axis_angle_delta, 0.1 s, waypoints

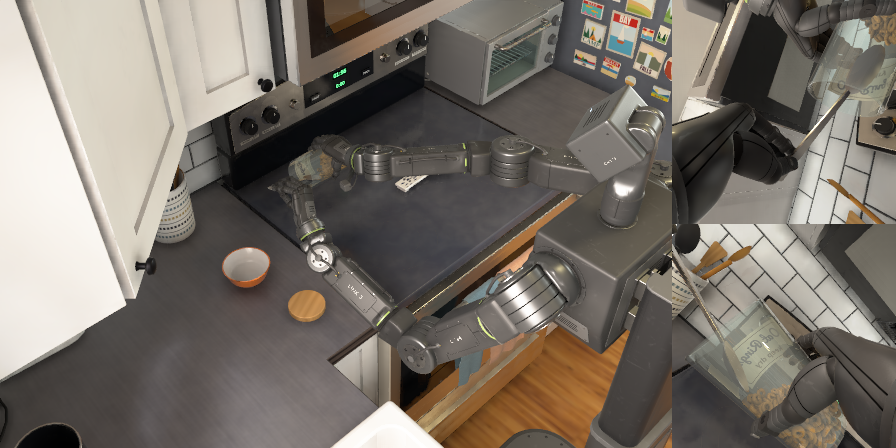R 755 112 190, 58 -1 -81, 81 7 58, 76, tips 13 -6 104, 17 84 105, 3 82 107, -11 82 104, -23 89 85. L 718 269 225, 98 19 3, -9 55 -83, 0, tips 13 -33 104, 18 -44 106, 4 -43 104, -10 -40 103, -23 -40 92. Camera -360 982 1293, 57 -46 -68, -66 -75 -4

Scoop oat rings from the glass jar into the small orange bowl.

right position: 0.0 0.0 0.1; rotation: 0.51 -0.78 0.37 0.5; gripper: 6.1; thumb: -0.1 4.5 -0.2; index: 0.0 -2.1 0.2; middle: 0.1 -2.9 -0.4; ring: 0.1 -0.3 0.0
left position: -0.2 -2.2 -0.3; rotation: -0.93 -0.07 -0.35 0.3; thumb: -0.2 -2.4 -1.2; index: -0.3 2.1 -1.0; middle: 0.0 0.5 -0.2; ring: 0.2 0.8 -0.4; little: 0.0 0.0 0.0
